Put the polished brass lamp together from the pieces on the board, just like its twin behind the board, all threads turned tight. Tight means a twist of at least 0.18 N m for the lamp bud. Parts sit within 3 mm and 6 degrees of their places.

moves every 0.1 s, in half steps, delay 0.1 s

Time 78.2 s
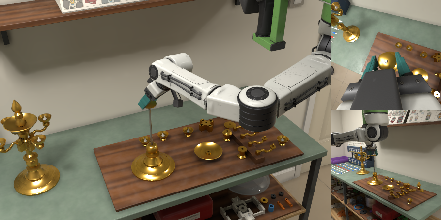C533 R477681545452579538562500578053e554633456

R500502500
R500522500
R500548500
R500572500
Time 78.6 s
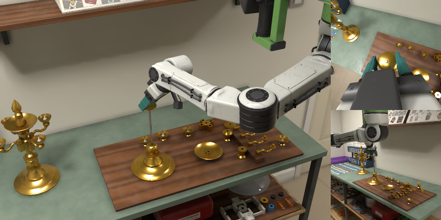C533 R477686545452579538562500578053e554637456

R500588500e507548506
R502596499e506550510
R502598499e507552512
R502598499e508554514
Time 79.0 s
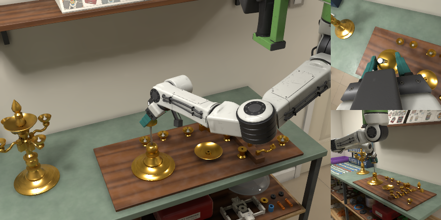C533 R477706545452579538562500578053e555647458

R500592500e509552516
R500574500e508542514
R502556499e505530511
R502536499
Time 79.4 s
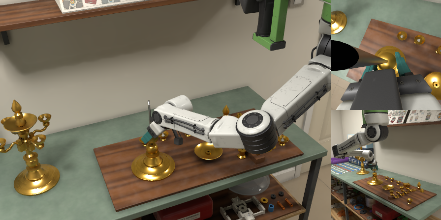C533 R477723545452579538562500578053e557657461

R500520500
hold
hold
hold
R500500500500500500511
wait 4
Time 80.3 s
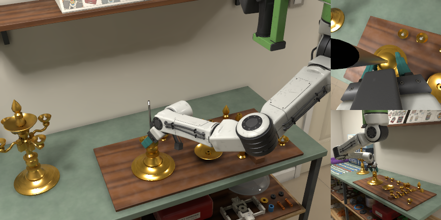C533 R477725545452579539562500578053e557658462

hold
hold
hold
R510498494
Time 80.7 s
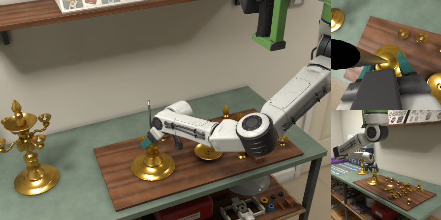C533 R476726545452579538562500578064e557658462

R526494480
R542488465
R555484455
R564490462500510500500e547486446
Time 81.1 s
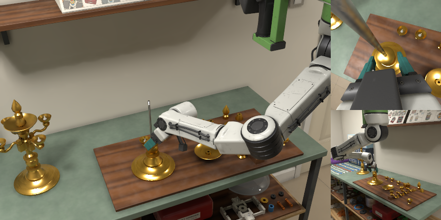C533 R483724540452579538562500578064e564658454

R569500484500526500500
R577508507500546500500
R588514524500562500500
R593518530500572500500
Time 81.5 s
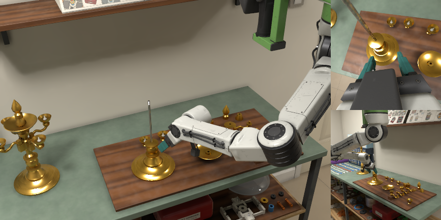C533 R499724538462579549579501561064e571655447

R598520533501578497500
R600520532501580497500
R602520531502580499500
R602520531500578500500
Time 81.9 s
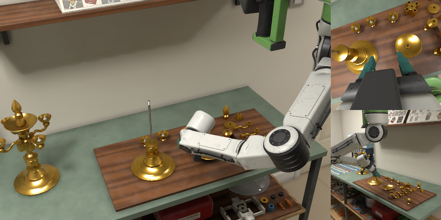C533 R519728544494579561600500510064e574662447

R601520529500578500500e479514526
R600520527500580500500e467506531
R601522523500580500500e462506538
R598520522499578498500e456504545
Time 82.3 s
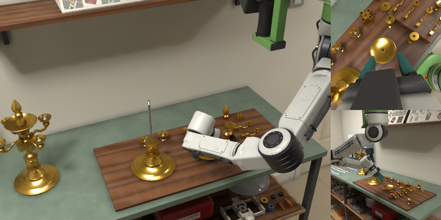C533 R541733550528579555589500454064e568664454

R597520520499578498500e453504552
R588518517500572500500e453502554
R573514515500560500500e460500549
R553510508500544500500e469500541
